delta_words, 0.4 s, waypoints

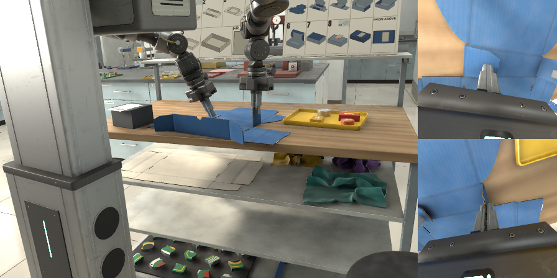R 153 274 1205, -3 100 -5, 83 0 -56, 2. L -5 301 1305, 39 92 3, 74 -29 -60, 0. Base. Camera 331, -2 29 96, 100 5 0

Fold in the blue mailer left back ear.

R left 8 up 2 near 13 tipaway 13 tipright 9 close 2 L left 30 up 53 near 9 tipnear 2 tipleft 9 open 50 B500500500
